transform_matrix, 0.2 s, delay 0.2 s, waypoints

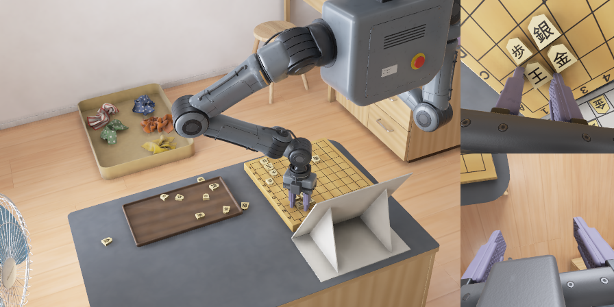R 376 -168 193, 25 21 -95, 97 -3 25, 94. L 54 224 44, 0 0 -100, -78 -62 0, 36. Base. Camera -1150 994 1305, 74 -33 -59, -45 -89 -7
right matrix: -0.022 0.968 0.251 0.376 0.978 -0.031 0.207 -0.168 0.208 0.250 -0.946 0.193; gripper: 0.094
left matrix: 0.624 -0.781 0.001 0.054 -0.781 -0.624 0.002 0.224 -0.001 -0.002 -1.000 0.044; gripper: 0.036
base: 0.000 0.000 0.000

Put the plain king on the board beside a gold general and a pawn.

right matrix: -0.022 0.966 0.258 0.377 0.978 -0.033 0.206 -0.168 0.207 0.256 -0.944 0.193
left matrix: 0.629 -0.778 -0.002 0.055 -0.778 -0.629 -0.007 0.224 0.004 0.006 -1.000 0.044; gripper: 0.042
